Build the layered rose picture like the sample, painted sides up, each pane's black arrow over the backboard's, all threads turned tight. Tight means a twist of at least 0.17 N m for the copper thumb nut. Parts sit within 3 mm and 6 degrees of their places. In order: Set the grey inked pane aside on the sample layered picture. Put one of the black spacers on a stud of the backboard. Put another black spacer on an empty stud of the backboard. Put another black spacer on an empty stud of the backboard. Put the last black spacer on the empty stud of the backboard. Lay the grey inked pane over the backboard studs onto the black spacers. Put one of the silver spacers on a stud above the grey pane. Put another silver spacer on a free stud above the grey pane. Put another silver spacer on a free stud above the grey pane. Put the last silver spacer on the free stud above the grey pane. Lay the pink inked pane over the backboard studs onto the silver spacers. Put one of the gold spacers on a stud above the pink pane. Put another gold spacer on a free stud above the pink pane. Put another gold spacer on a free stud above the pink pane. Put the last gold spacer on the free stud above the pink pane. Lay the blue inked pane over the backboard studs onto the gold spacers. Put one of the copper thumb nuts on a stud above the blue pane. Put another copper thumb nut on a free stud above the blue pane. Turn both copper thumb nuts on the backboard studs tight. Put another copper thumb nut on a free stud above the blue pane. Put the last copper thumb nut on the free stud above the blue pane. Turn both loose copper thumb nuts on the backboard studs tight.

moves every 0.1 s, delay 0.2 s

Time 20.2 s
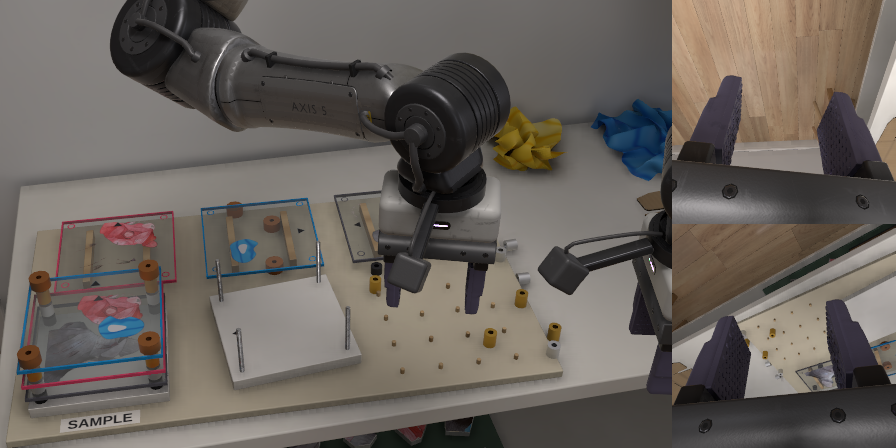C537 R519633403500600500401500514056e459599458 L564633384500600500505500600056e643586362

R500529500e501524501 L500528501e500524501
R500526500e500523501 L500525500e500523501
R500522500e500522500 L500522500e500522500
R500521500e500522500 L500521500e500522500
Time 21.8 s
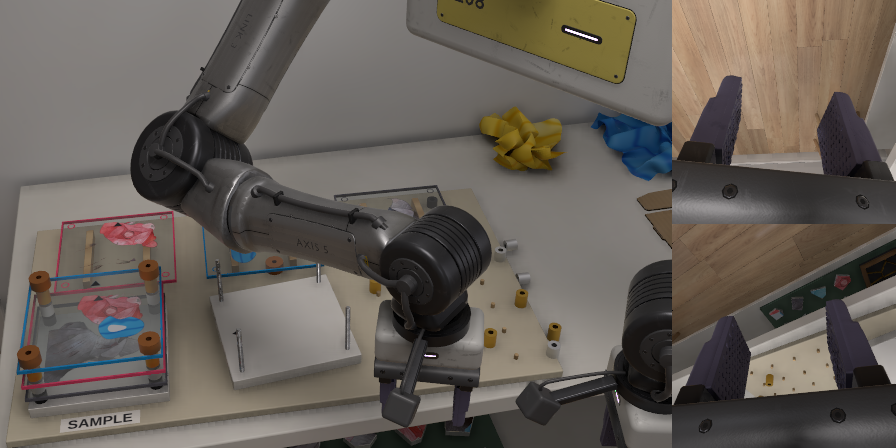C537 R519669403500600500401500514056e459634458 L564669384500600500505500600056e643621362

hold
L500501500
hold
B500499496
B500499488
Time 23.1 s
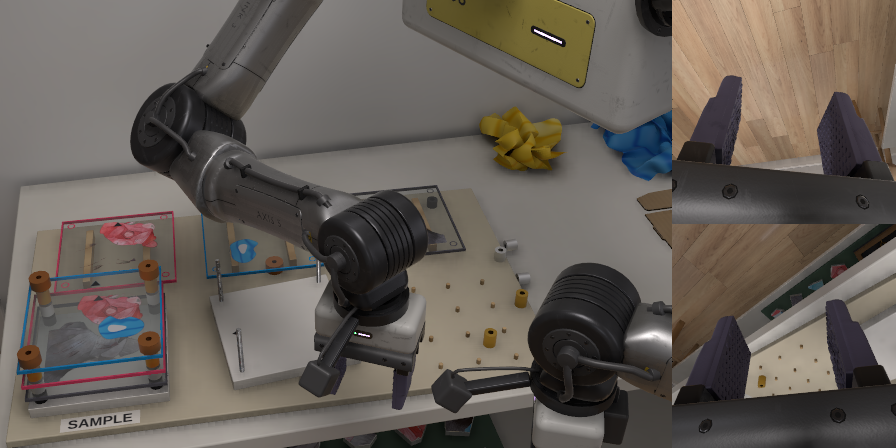C537 R504669411500600500405500532056e456635474 L544669384500600500524500597056e620622349

B512496419
B514496415
B516496414
B517497413
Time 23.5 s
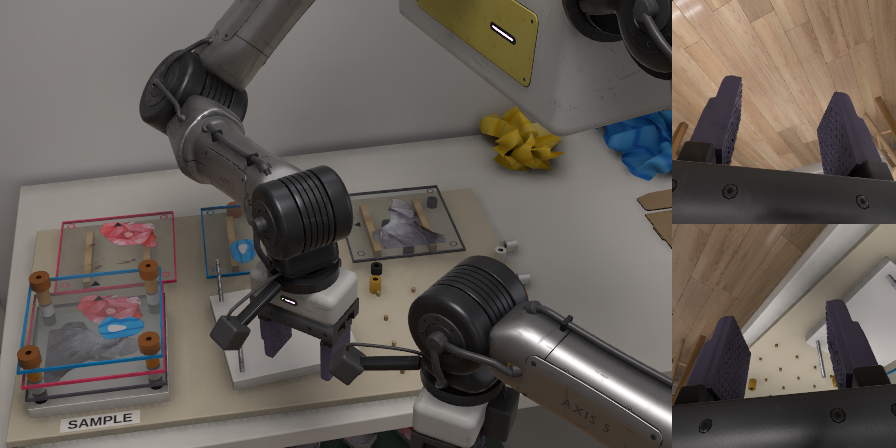C537 R488669423500600500415500552056e455635494 L521669387500600500545500589056e589622337

B517498414
B516499416
B516500419
B516502423
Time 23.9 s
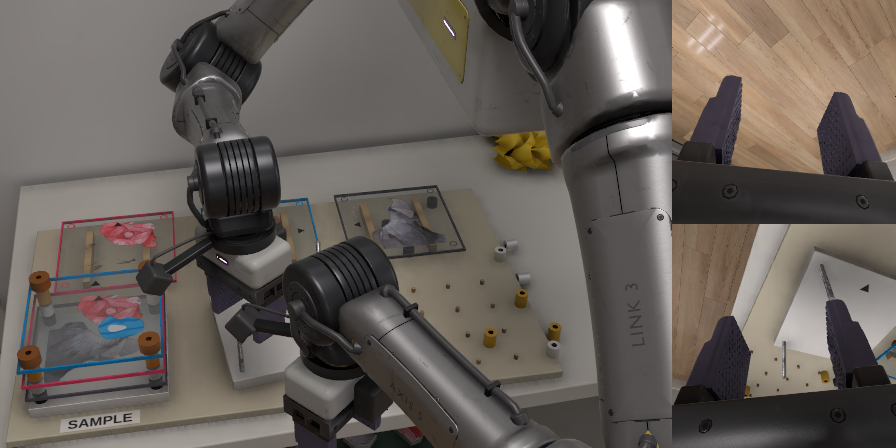C537 R472669438500600500430500572056e458635515 L496669395500600500565500576056e549622330

B515502428
B514502435
R501500501 B512503442
B510503450
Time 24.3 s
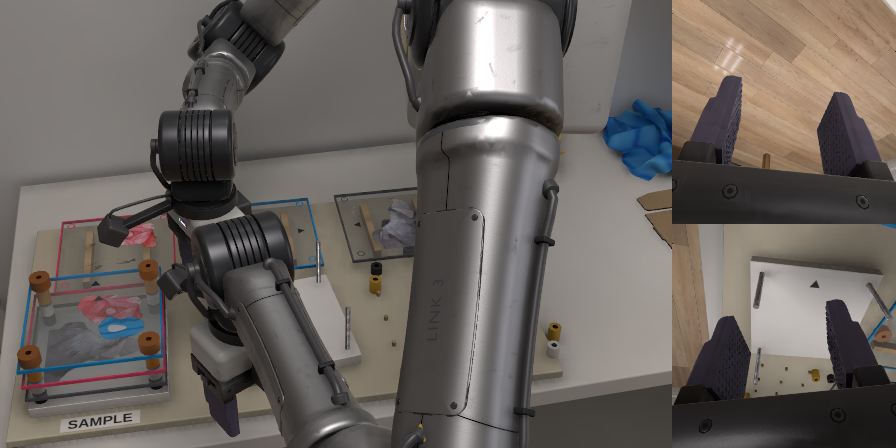C537 R461669454500600500449500586056e467635534 L474669407500600500581500558056e506622331

B508503459
B506502469
B504502479
B502501489
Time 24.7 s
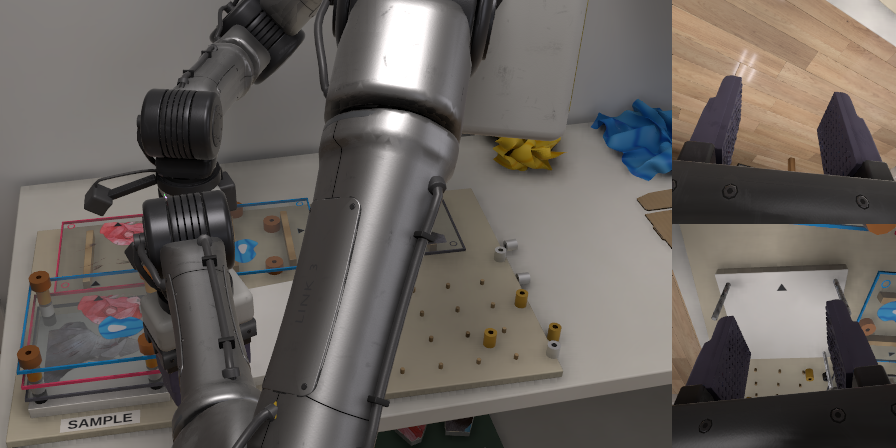C537 R457669461500600500459500591056e471635540 L465669413500600500587500549056e489622334

hold
B500500499
B501500498
B501500495
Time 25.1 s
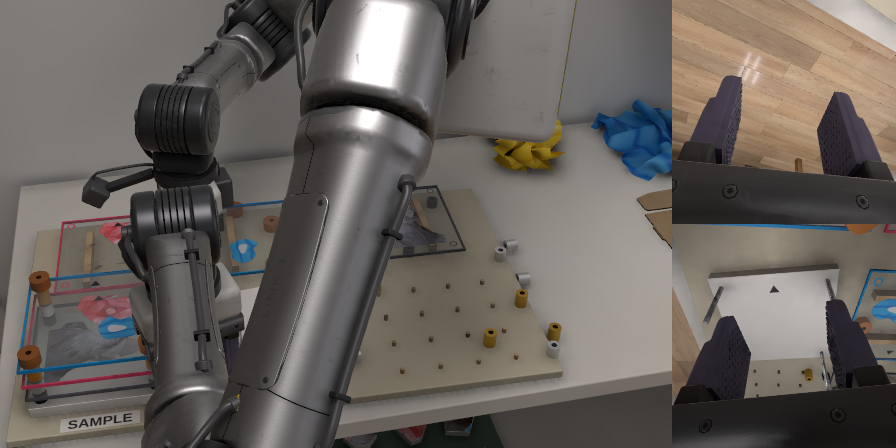C537 R457669463500600500462500592056e473635542 L462669415500600500589500546056e483622336

B501501493
B502501492
B502501491
B502501489
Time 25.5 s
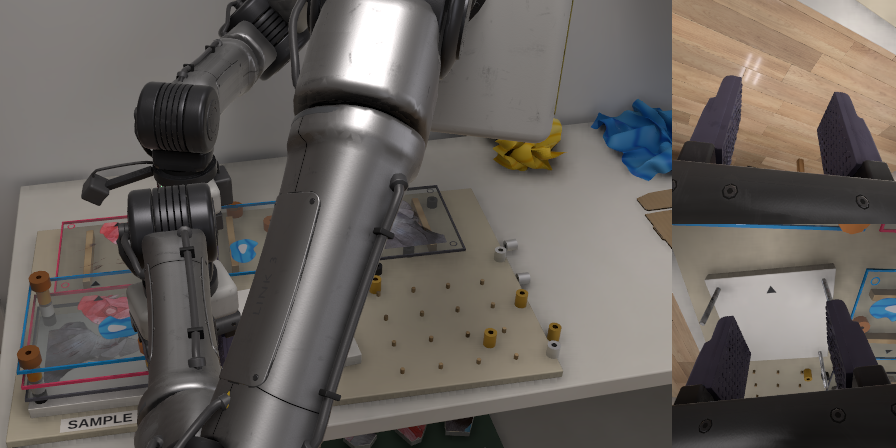C537 R456669464500600500463500593056e474635543 L461669416500600500589500545056e481622336

B502501488
B503501487
B503502485
B503502484
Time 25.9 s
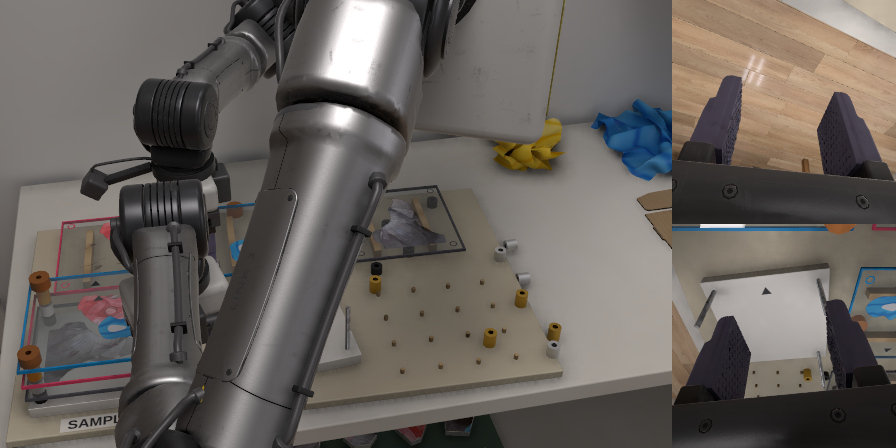C537 R455669466500600500466500594056e475635544 L459669418500600500591500542056e477622338

B503501483
B503501483
B503502482
B504502482
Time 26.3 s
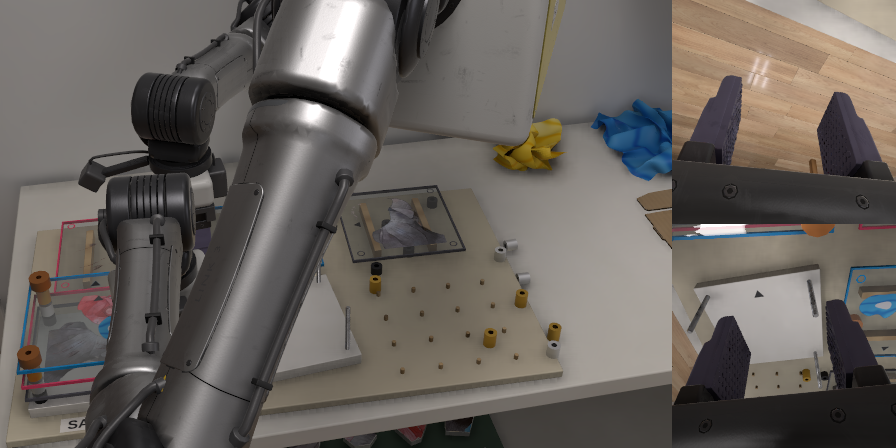C537 R454669470500600500471500596056e479635547 L455669422500600500593500537056e468622341

B504502482
B503502481
B503502481
B503502481
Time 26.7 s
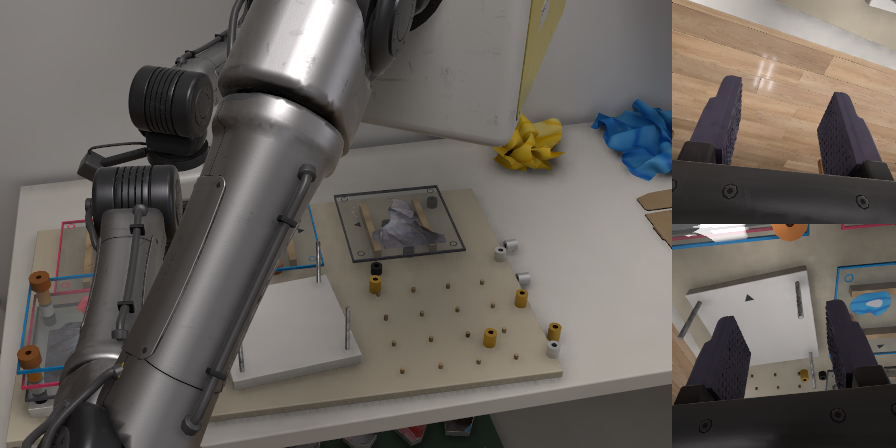C537 R453669473500600500475500597056e481635549 L452669425500600500594500533056e462622343

B503503482
B503502482
B504502482
B503502483
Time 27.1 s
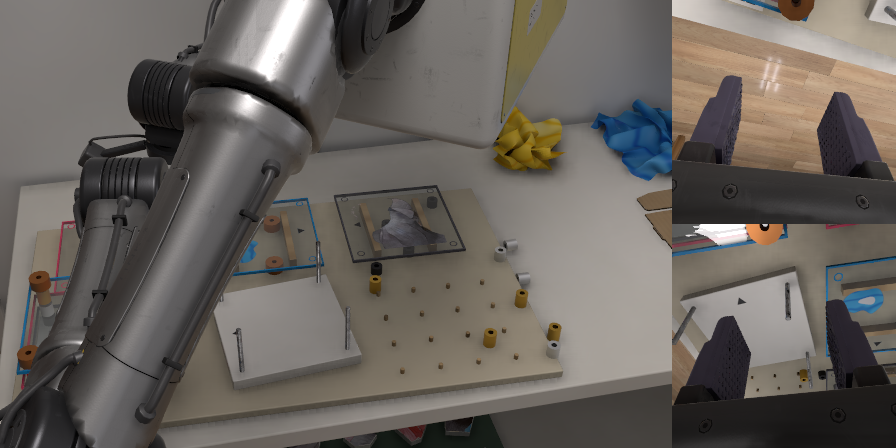C537 R452669476500600500480500598056e484635550 L449669428500600500596500528056e455622346

B503502484
B502502485
B502502486
B502502487
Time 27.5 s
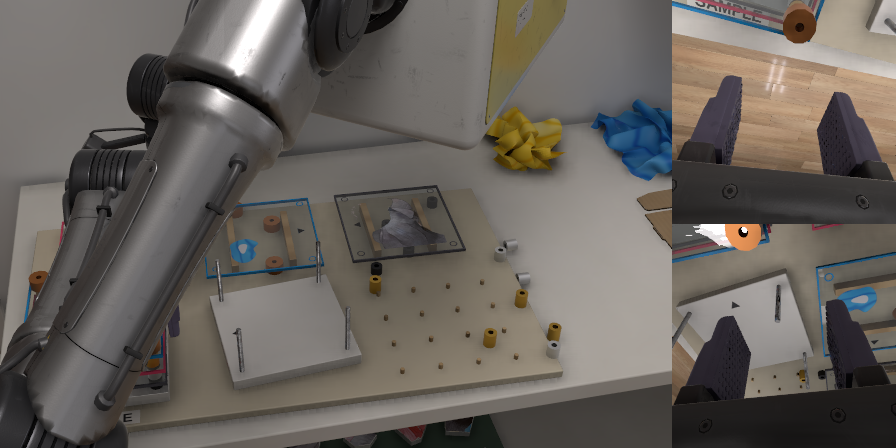C537 R452669480500600500486500599056e487635553 L445669432500600500597500523056e446622350

B502501488
B502501489
B502501491
B501502493
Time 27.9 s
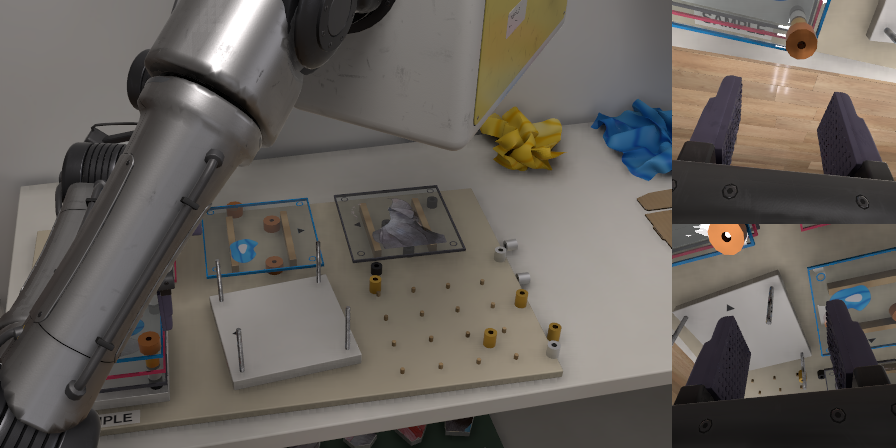C537 R451669482500600500489500599056e489635553 L444669434500600500598500520056e442622352

B501501494
B501500495
hold
hold
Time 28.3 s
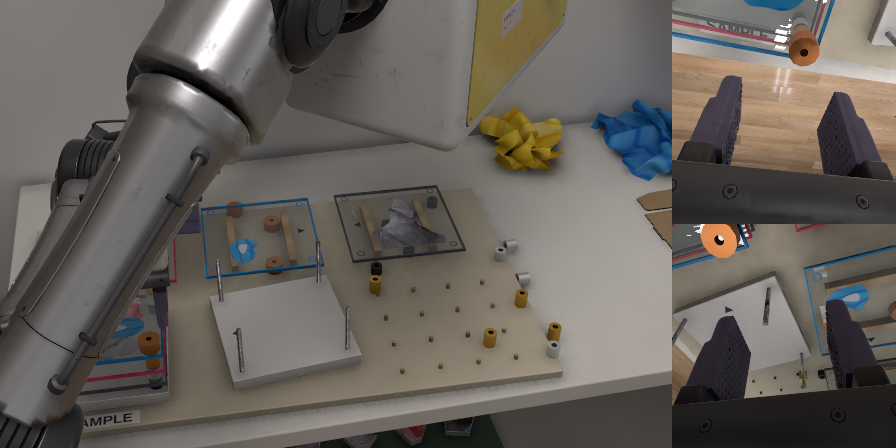C537 R451669483500600500491500600056e490635554 L442669435500600500598500518056e439622354

hold
hold
hold
hold
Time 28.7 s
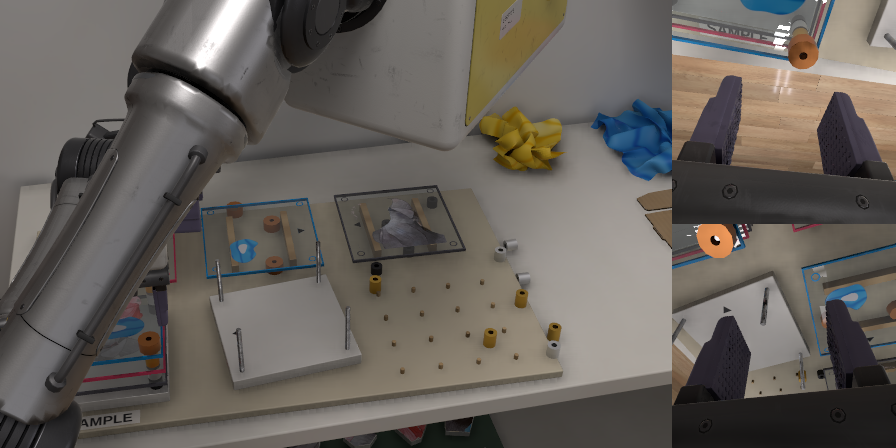C537 R451669484500600500491500600056e491635554 L442669436500600500598500518056e439622354

hold
hold
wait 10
Re505506496
Re513515489
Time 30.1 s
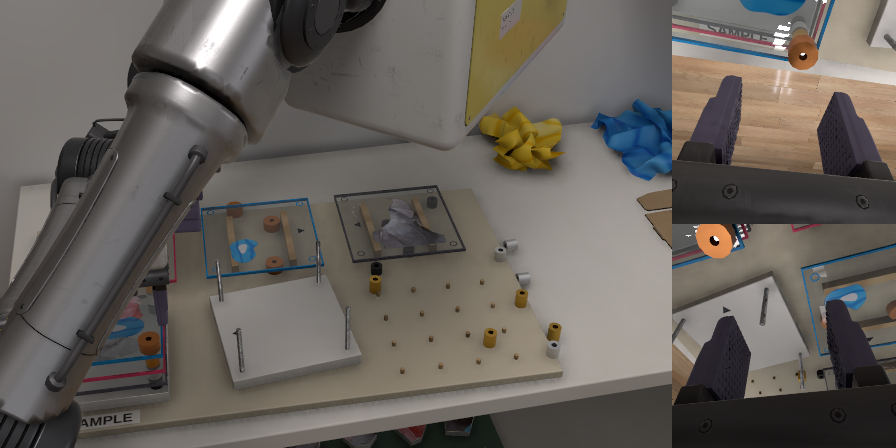C537 R451669484500600500491500600056e491635554 L442669436500600500598500518056e439622354

Re520522482
Re522523479
Re522522477
Re521520476
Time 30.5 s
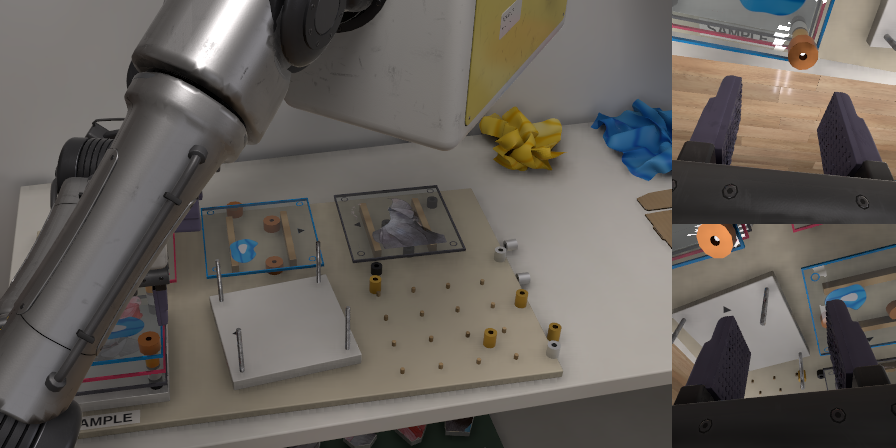C537 R451669484500600500491500600056e498642548 L442669436500600500598500518056e439622354

Re516515481
hold
hold
hold
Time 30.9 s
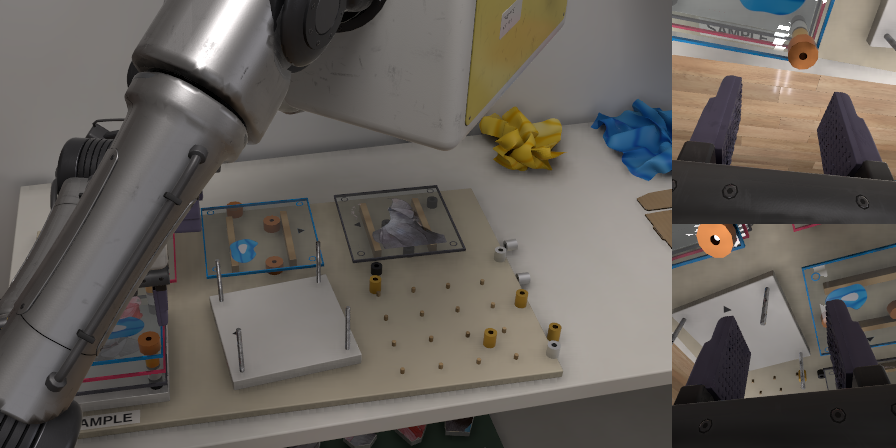C537 R451669484500600500491500600056e504649541 L442669436500600500598500518056e439622354

B500501498
B500501495
B501501492
hold
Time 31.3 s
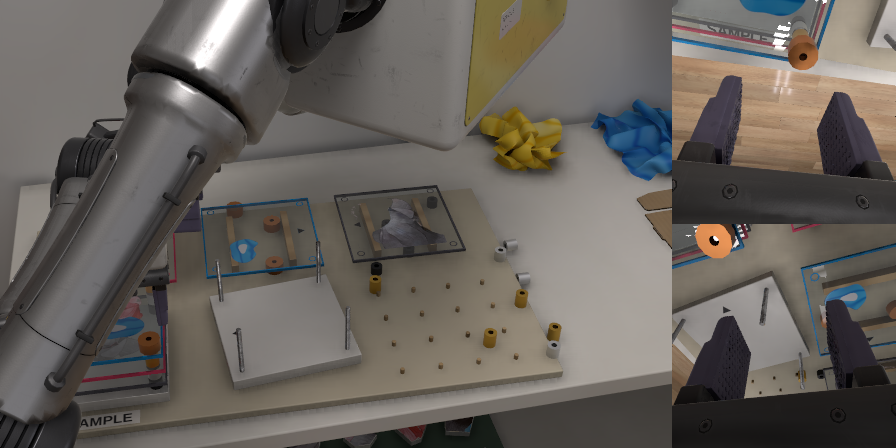C537 R451669484500600500491500600056e504648541 L442669436500600500599500517056e438622354

hold
hold
hold
hold
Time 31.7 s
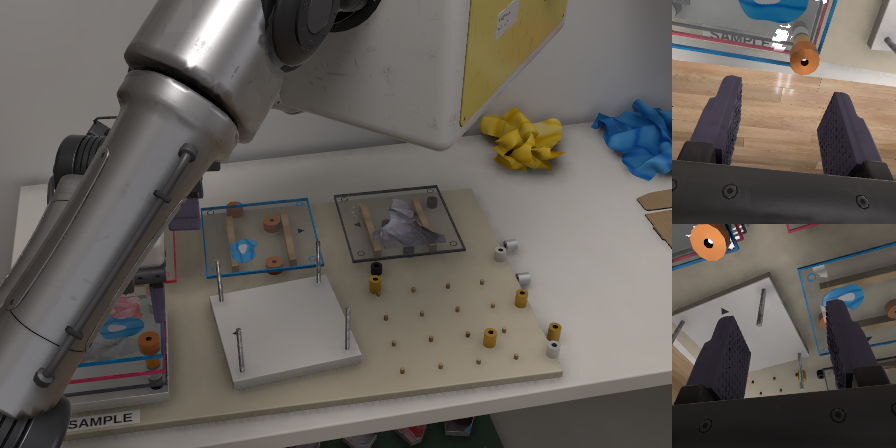C537 R451669485500600500493500600056e505648541 L441669437500600500599500516056e436622356

hold
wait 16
R500502500 L500502500
R500508500e500508500 L500508500e500508500
R500515500e500515500 L500515500e500515500
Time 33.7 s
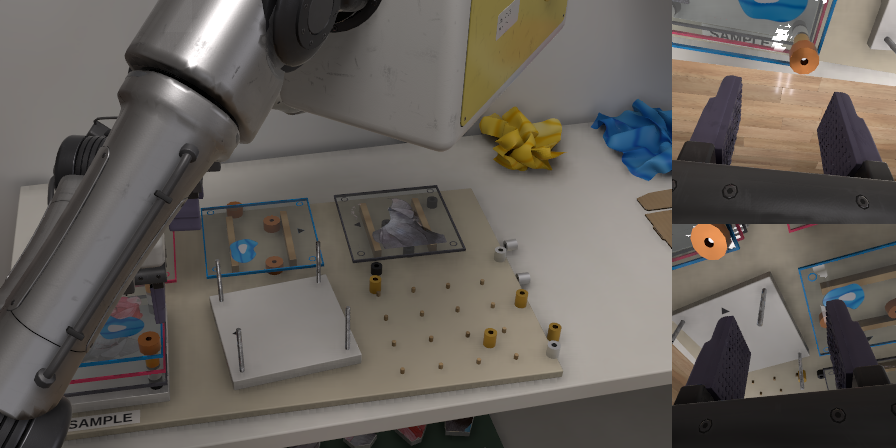C537 R451669485500600500493500600056e505648541 L442669437500600500599500516056e437622355

R501517500e499519500 L501517500e499519500
R500512500e499514500 L500512500e499513500
hold
hold
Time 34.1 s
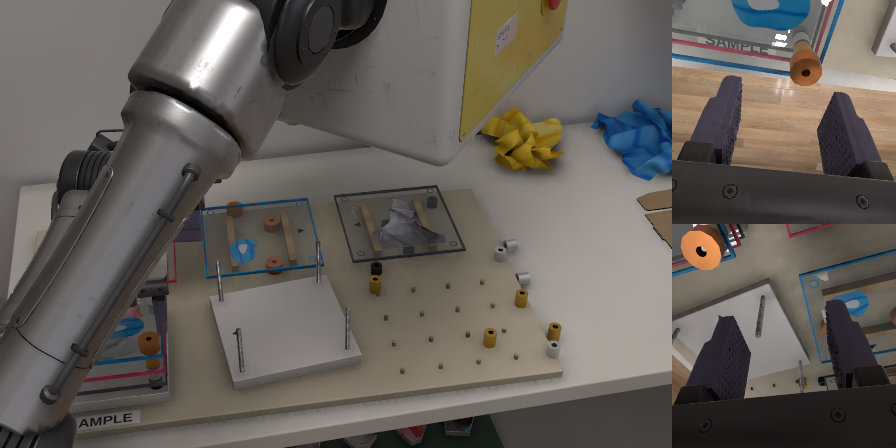C537 R451674485500600500493500600056e505653541 L442674437500600500599500516056e437627355

hold
hold
hold
B501500495
B502501485
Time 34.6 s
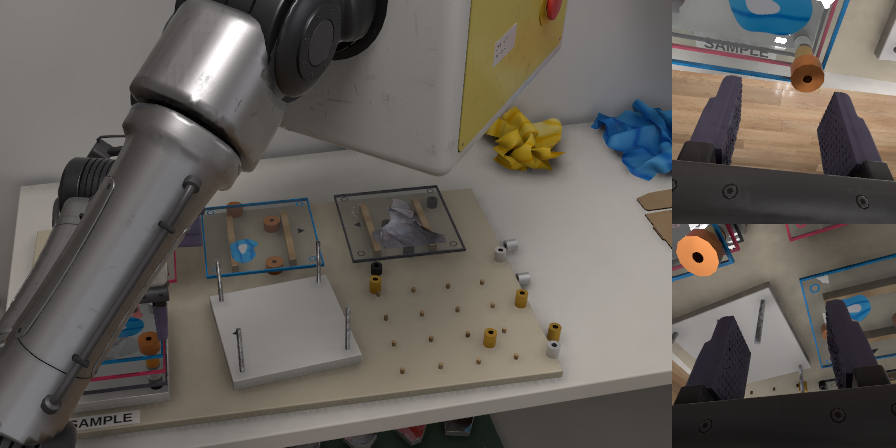C537 R451675485500600500493500600056e504655541 L442675437500600500599500516056e436628355

B503503472
B504505460
B506506448
B507507438
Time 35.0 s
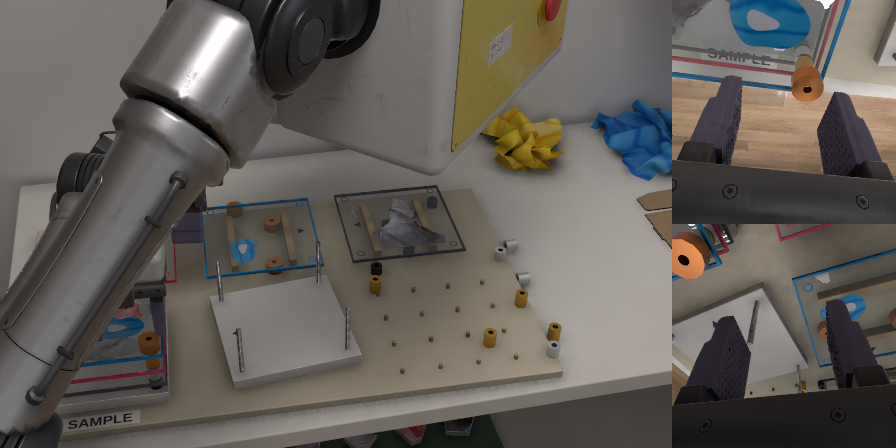C537 R451675487500600500496500600056e507655542 L440675440500600500599500512056e432628359

B508509430
B508510424
B508511420
B507511419
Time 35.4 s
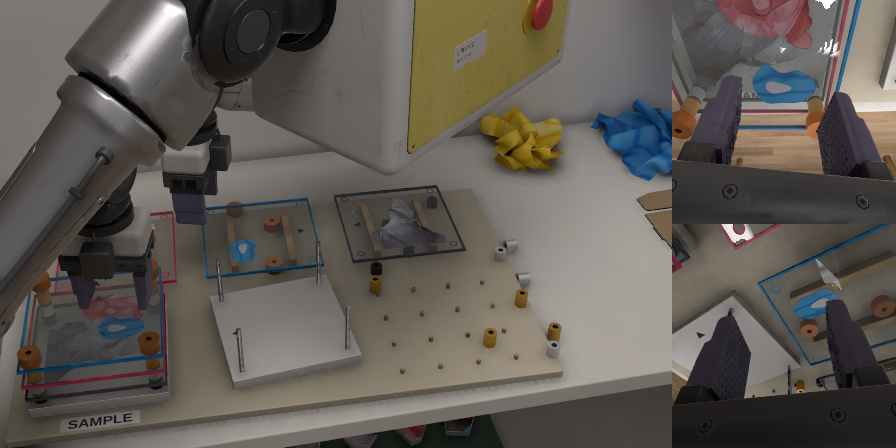C537 R453675498500600500513500599056e517655542 L434675453500600500600500496056e412628374

B506512419
B506512420
B505511425
B504510432
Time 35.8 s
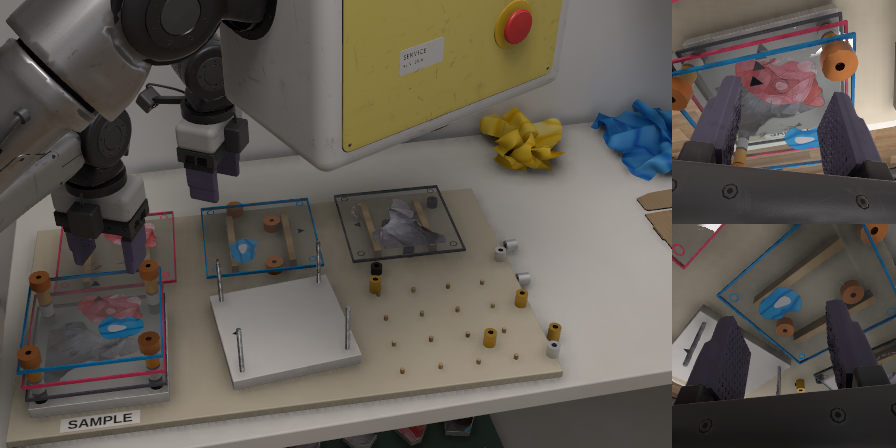C537 R458675510500600500535500594056e530655539 L429675471500600500596500473056e390628399

B502509441
B502508451
B501506462
B501504475
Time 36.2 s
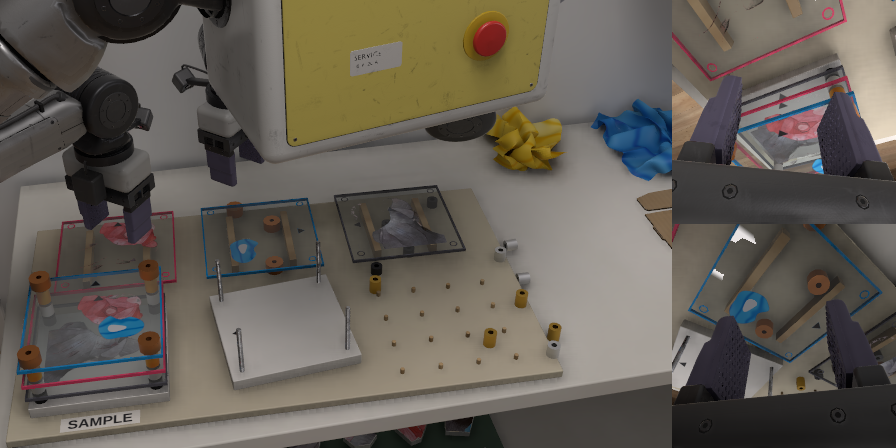C537 R466675520500600500555500584056e543655531 L429675487500600500588500453056e375628428

B500502488
hold
hold
hold
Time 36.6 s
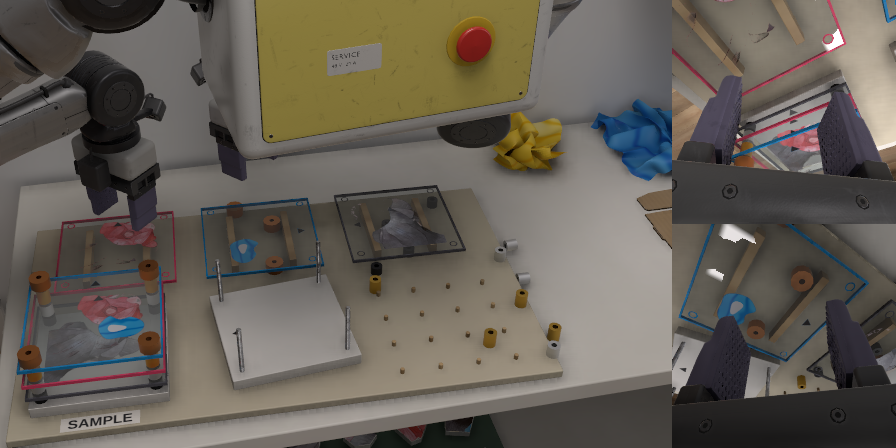C537 R468675522500600500560500580056e545655529 L430675492500600500585500447056e372628434

hold
hold
R509503497501498500500e508497508 L509502504500502500500
R519506494502494499500e518493517 L520504510499504499500
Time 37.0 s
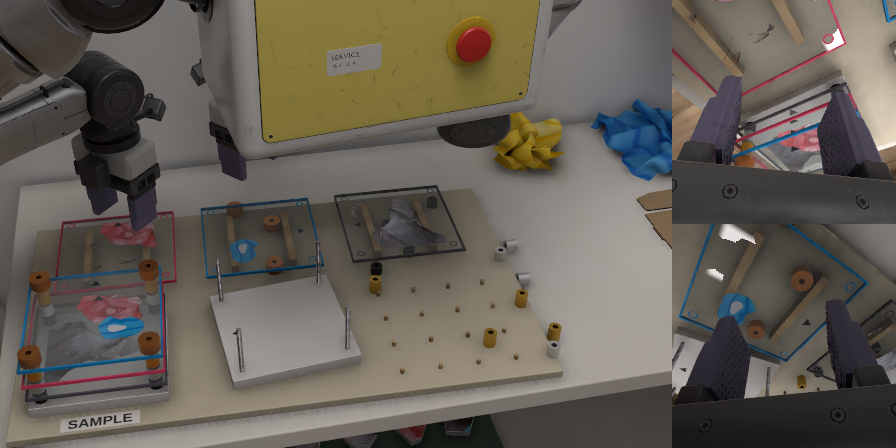C537 R468675522500600500560500580056e545655529 L429675492500600500585500448056e372628434

R534510492503488498500e528486528 L535506518499506498500
R543512489505483497500e532478536 L545508522498509497500
R550514487507478496500e532472539 L550509525498513497500
R552515486508474496500e532477529 L552510526497515496500
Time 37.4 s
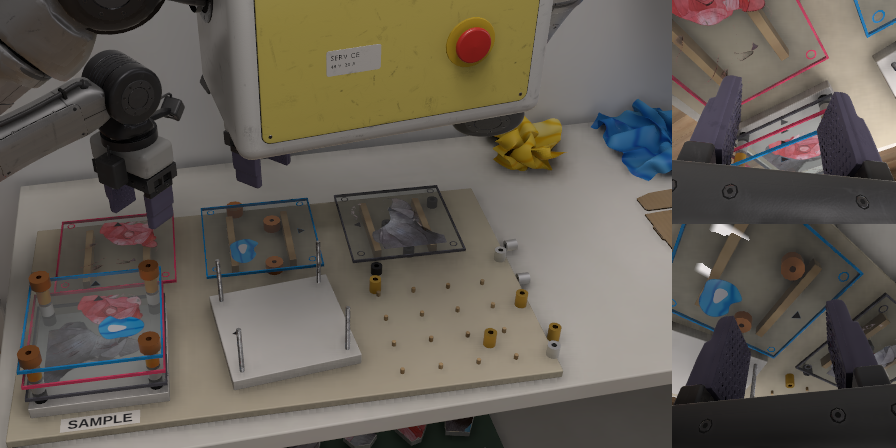C537 R475677519501600503553497585056e551652535 L437677495501600499583498444056e378636439

R552516486508473497500e534485516 L552510525496516496500
R552516485509472498500e535489508 L553509524496517496500e535518551
R551515485509474499500e536489505 L553509524496518496500e531508557
R549515486508477499500 L551509526495518496500e528500561
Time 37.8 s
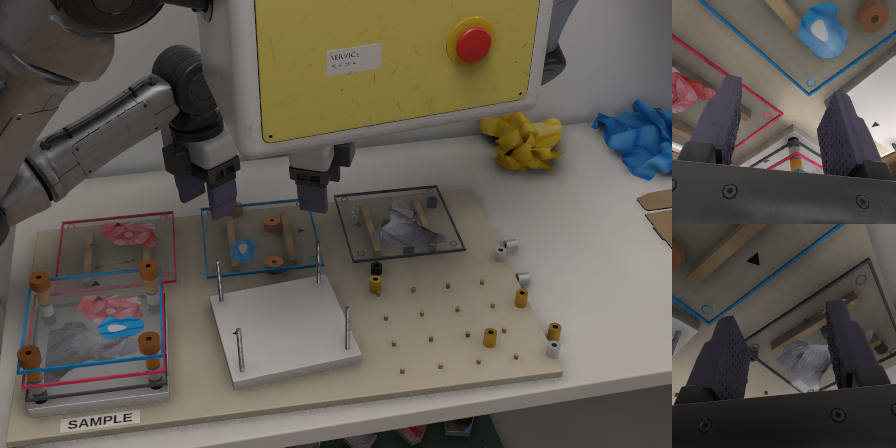C537 R495683514503599515521485597056e565643547 L457681506505600494570492429056e394650456

R542513488505482500500e535494497 L551510525495518496500e533500556
R535511490503488500500e533497492 L551509525495518497500e541501547
R525511492502494500500e525498492 L552509524495518497500e547501540
R516512494 L551509525495516497500
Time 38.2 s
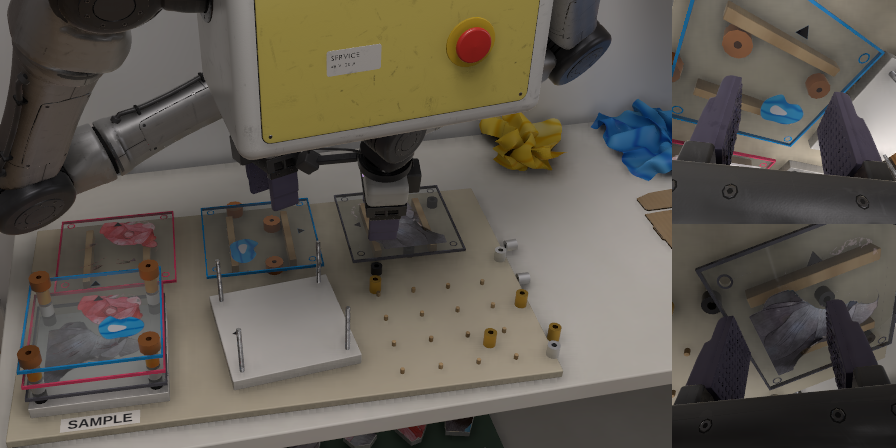C537 R515689508497597526489474596056e579640548 L479685516508599485549484414056e407652480

R507508498 L550510525495514498500
L549509525496513499500
R501501500 L545508522497510499500
L537507518498507499500
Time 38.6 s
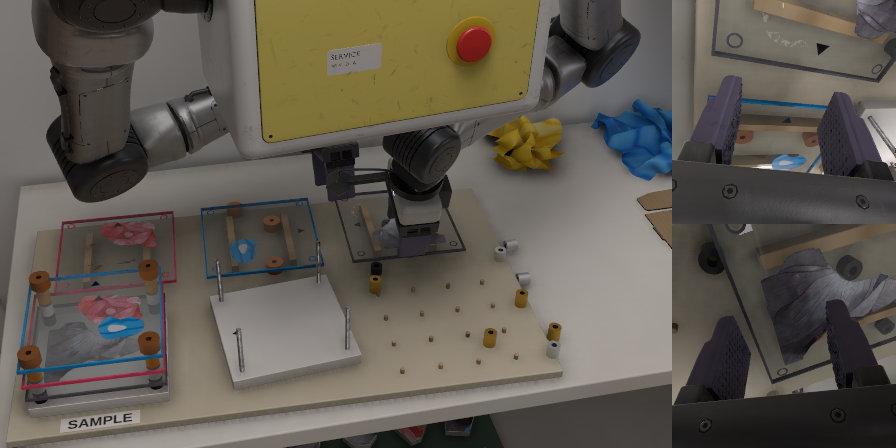C537 R522694506495596527484472595056e587639545 L500689525506597476527475407056e427652495

R499500499 L525508513
L516510508
L508508504
hold
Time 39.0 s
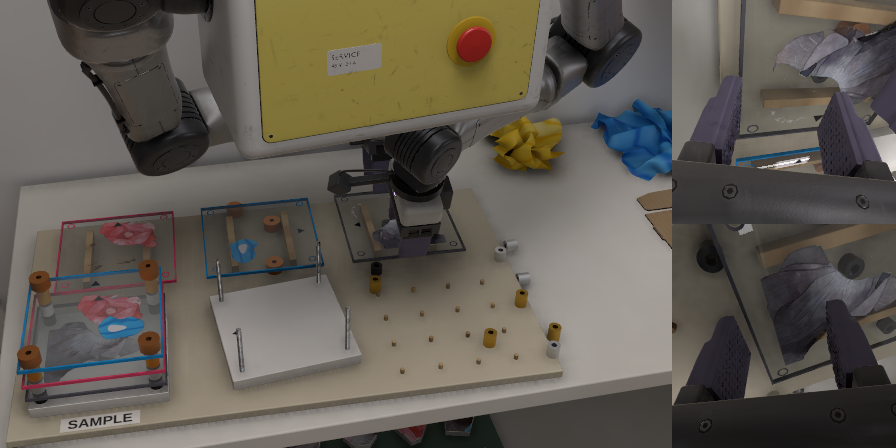C537 R523694506496596527484472595056e587639545 L516692533504596472516472405056e444648504

hold
hold
hold
hold
